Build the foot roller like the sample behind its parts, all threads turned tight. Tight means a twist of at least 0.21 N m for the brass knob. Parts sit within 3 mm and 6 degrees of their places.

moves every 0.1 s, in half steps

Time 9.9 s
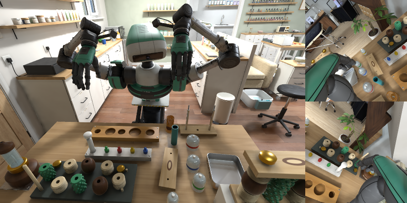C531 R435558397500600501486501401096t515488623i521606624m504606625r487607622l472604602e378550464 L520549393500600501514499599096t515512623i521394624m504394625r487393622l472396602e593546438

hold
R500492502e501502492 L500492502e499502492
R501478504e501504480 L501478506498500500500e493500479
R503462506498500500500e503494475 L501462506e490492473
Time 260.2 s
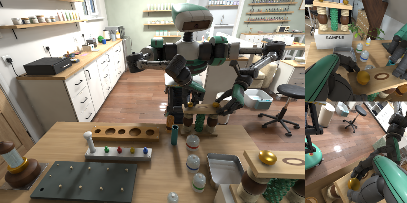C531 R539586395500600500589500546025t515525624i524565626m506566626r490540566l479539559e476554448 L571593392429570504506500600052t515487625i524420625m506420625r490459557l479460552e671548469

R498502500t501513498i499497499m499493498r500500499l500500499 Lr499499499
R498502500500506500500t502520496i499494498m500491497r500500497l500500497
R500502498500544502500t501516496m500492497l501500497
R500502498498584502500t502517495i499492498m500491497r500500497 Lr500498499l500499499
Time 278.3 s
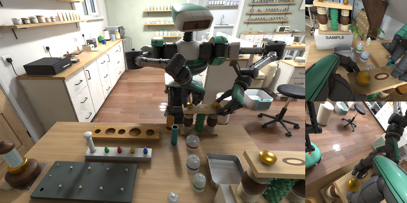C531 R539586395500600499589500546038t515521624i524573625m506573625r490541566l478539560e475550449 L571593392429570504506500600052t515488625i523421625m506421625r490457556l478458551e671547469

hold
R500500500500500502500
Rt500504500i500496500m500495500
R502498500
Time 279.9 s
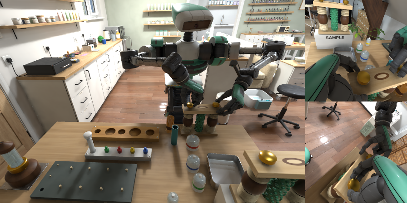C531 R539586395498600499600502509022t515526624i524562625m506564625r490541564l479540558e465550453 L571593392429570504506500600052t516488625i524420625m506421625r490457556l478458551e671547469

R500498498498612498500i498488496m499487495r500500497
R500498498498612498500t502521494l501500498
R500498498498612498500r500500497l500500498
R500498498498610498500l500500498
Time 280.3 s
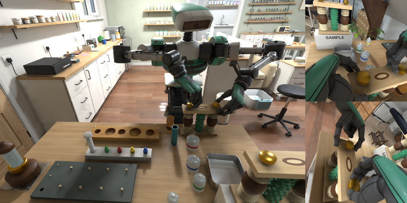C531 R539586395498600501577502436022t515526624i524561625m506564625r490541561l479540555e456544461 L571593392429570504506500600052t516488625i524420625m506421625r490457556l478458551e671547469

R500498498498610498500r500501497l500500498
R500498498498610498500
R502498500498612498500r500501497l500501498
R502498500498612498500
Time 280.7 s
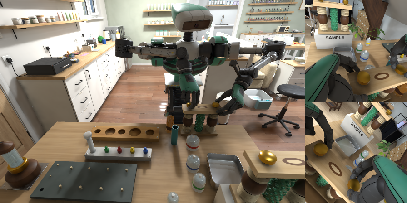C531 R539587394499600501520501402022t515526624i524561625m506563625r490541558l479540553e461537459 L571593392429570504506500600052t516488625i524420625m506421625r490457556l478458551e671547469

R502498500498610498500
R502500502500610500500r500501499l500501499
R502500502500610500500
R502502504500610500500
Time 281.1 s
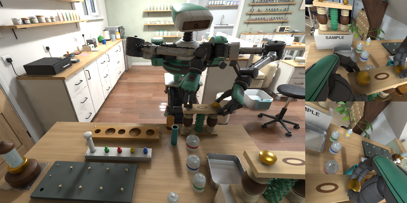C531 R538587394500600501438501422022t515526624i524561625m505564625r490542556l478542551e478535451 L571593392429571504506500600052t516488625i524421625m506421625r490457556l478458551e671547469

R502502504500610500500
R503504506502610498500
R505504505502584498500
R504502503502542500500
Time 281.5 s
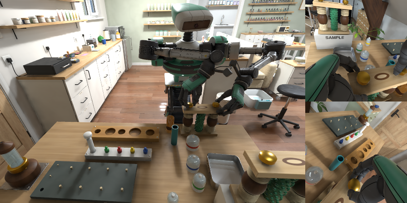C531 R538587394500600500402500482021t515526624i524561625m505564625r490542556l478542551e494537446 L571593392429571504506500600052t515488625i524421625m506421625r490457556l478458551e671547469

hold
hold
Rt502520494i498489496e502490502
Rt501510498i499495499m500494498
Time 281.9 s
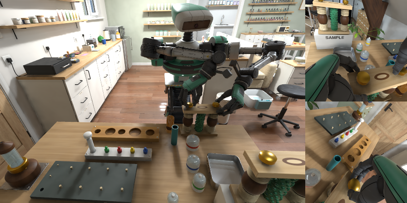C531 R538587394499600500401499488021t515526624i524561625m505564625r490542556l478542551e496536447 L571593392429571504506500600052t515488625i524421625m506421625r490457556l478458551e671548469

R504502503501498496500t500499500i500501500m500500501e501488504
Rm500501500e500490502
R504502501502492498500t500498500i500501500m500501500e503480506
R504502499502456500500t500498500i500501500m500501499e480460517
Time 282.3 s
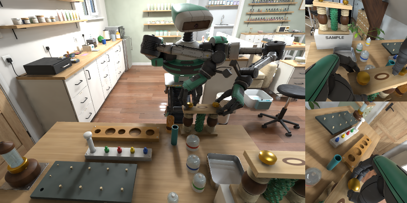C531 R538587394501600500401501487025t515525624i524564625m505566626r490542556l478542551e496533447 L571593392429571504506500600052t515488625i524421625m506421625r490457556l478458551e671548469

R504500499502416500500t500497500i500502500m500502500
R502498500500396500500t500495500i500509499m500507499r500499504l500500502
R500496500500392500500t500497500m501508499l501498505
R500496500500390500500i500506500m501505500r500497504l500499503
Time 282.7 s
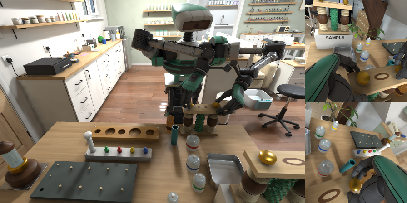C531 R539587394500600501424501435034t515521624i524569625m505571625r490542558l478542553e483527452 L571593392429570504506500600052t515488625i524421625m506421625r490457556l478458551e671548469

R500496500502390500500m501501500r500499505l501497504
R498498500502390500500r500499505l500499504e410522534
R498500500500392500500m500499500r500501503l501499504
R498500500500392500500r500500502
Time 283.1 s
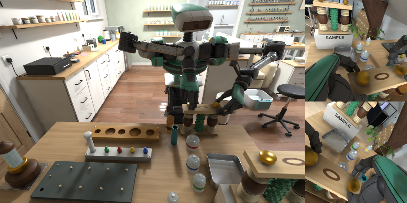C531 R539587395499600502501502400039t515520624i524573625m507574625r490540565l479539559e464531459 L571593392429570504506500600052t515488625i524421625m506421625r490457556l478458551e671548469

R498500500502392500500e443538526
R498498498502394500500
R498498500502398498500
R498502500502398498500
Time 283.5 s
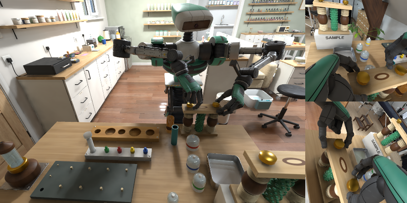C531 R539586395497600500569502428038t515520624i524573625m506573625r490540566l479539559e456539462 L571593392429570504506500600052t515488625i524421625m506421625r490457556l478458551e671548469

R500502500502398498500
R500500500502394500500
R500500502502392500500e553530459
R501500504502390500500
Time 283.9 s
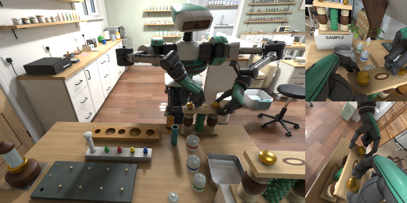C531 R539586395498600499599502484038t515520624i524573625m506573625r490540566l479539560e462548456 L571593392429571504506500600052t515488625i524421625m506421625r490457556l478458551e671548469

R501500504502390500500
R500498502502420500500
R500500502502462500500
hold
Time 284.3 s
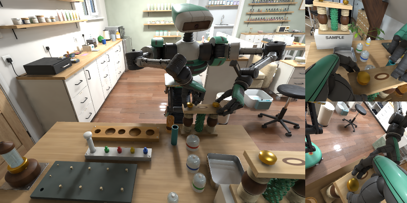C531 R539586395500600499589500546038t515520624i524573625m506573625r490540566l479539560e475551449 L571593392429570504506500600052t515488625i524421625m506421625r490457556l478458551e671548469

hold
hold
hold
Rt500503500i500496500m500496500
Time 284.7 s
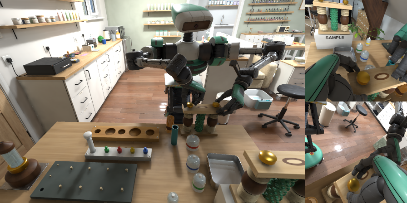C531 R539586395500600499589501547038t515520624i524573625m506573625r490540566l479539560e475551449 L571593392429570504506500600052t515488625i524421625m506421625r490457556l478458551e671548469

R498498498t500504500i500495500m500495500
R498496498i500495500m500495500
R498496498t500503500i500495500m500495500
Rt500503500i500495500m500495500
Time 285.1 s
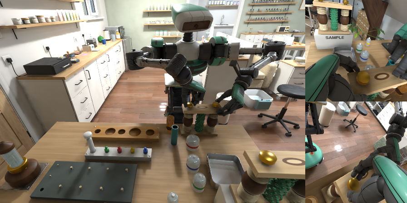C531 R538586395499600499589501546028t515524624i524567625m506568625r490540566l479539560e475550448 L571593392429570504506500600052t515488625i524421625m506421625r490457556l478458551e671548469

Ri500495500m500495500
Rt500503501i499500500m500501500
Rt501505499i499497499m500497499
R498502500t501514496i499492498m500493497r500501498l500500498
Rt502522493i498487496m499488495r500500497
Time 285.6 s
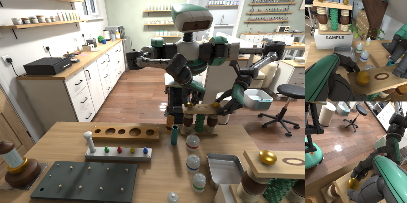C531 R538586395499600499589501546023t515527624i524565625m507565625r490540565l479539558e475550448 L571593392429570504506500600052t515488625i524421625m506421625r490457556l478458551e671548469

R500502500500514500500t502522493m499488495l501500497
R500502498500552500500t502522493i498487496m499487495r500500497
R500500498500588500500m500488496r500500497l501501497
R500500498498606500500
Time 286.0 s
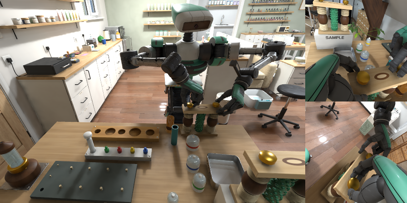C531 R538586395498600500599502516022t515528624i524564625m506565625r491540561l480539556e467551452 L571593392429570504506500600052t516488625i524420625m506421625r490457556l478458551e671548469

R500500498498610498500r500500497l500500498
R499500496498612498500l500500498
R499500496498610498500r499501497l500500498
R501500496498610498500
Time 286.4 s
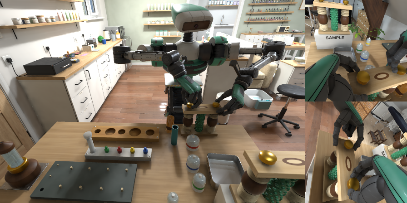C531 R539586395498600500576502435022t515527624i524564625m507564625r490540558l479540553e456546460 L571593392429570504506500600052t516488625i524420625m506421625r490457556l478458551e671548469

R502498498498610498500
R501498496498610498500r500501499l500501499
R501500496498612498500
R501500496498612498500
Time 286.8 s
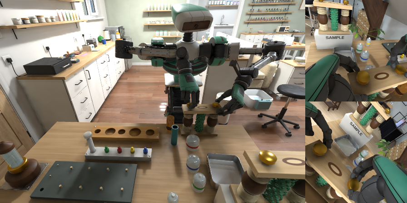C531 R539587394499600501518501402022t515527624i524563625m506564625r490541557l479541552e460539459 L571593392429571504506500600052t516488625i524420625m506421625r490457556l478458551e671548469

R502500498500612498500t502523493i498489497r500501499l500501499
R502500498500612500500
R500502498500612500500
R500502500500610502500t505524492r499501499
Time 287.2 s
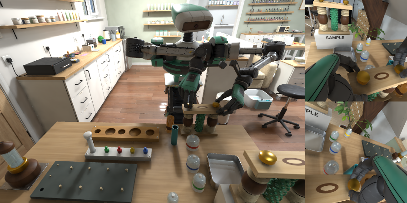C531 R538587394501600500436501423022t512527624i524562625m506564625r490542556l478542551e475536451 L571593392429571504506500600052t516488625i524420625m506421625r490457556l478458551e671548469

R500502502500610502500
R500504502502612500500
R502504502502598500500
R502502502502560502500
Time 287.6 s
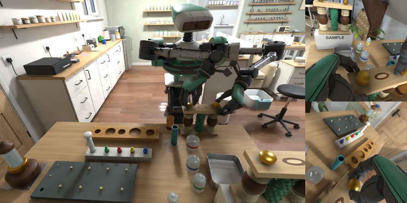C531 R538587394501600500403501477021t512527624i524562625m506565625r489543556l478542551e493538446 L571593392429571504506500600052t516488625i524420625m506421625r490457556l478458551e671548469

Rt507523493i498490496m499488495
R500502502502504500500
R500502502
Rt503515496i499493498m500492497e504490501
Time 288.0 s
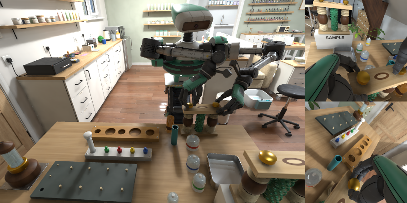C531 R538587394501600499401501487021t514527624i524563625m506564625r489543556l478542551e496536446 L571593392429571504506500600052t516488625i524420625m506421625r490457556l478458551e671548469

Rt500504500i500498500m500498500
R502500502t499499500i500501500m500501500e507486505
R502502502t499499500i500501500m500502500e506488503
R502500500502486502500t500499500i500502500m500502500e503476508
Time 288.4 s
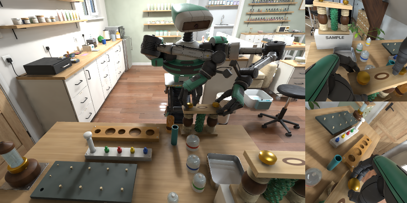C531 R538587394501600500401501487026t513525624i524565626m506567626r489543556l478542551e496534447 L571593392429570504506500600052t516488625i524420625m506421625r490457556l478458551e671548469

R502500500502448502500t500498500i500502500m500502500e474460517
R500496500500412500500t500494500i500508500m500507500r500499502l500499501
R500494500500394500500t501495500m501507499r500498506l501497503
R500498500500390500500m500504499r500499504l501498505
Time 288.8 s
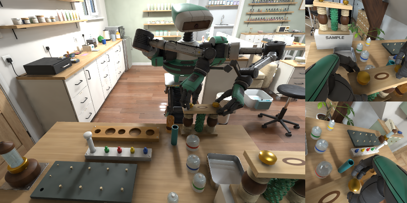C531 R539587394500600501427500432037t514521624i524572626m506574625r490541559l478539553e486527451 L571593392429571504506500600052t516488625i524420625m506421625r490457556l478458551e671548469

R500498500500390500500m500501500r500499503
R500498500500392500500t501500500r500499505l500500502
R500498502500392502500l500500502e410520536
R498498502500392502500r500500504
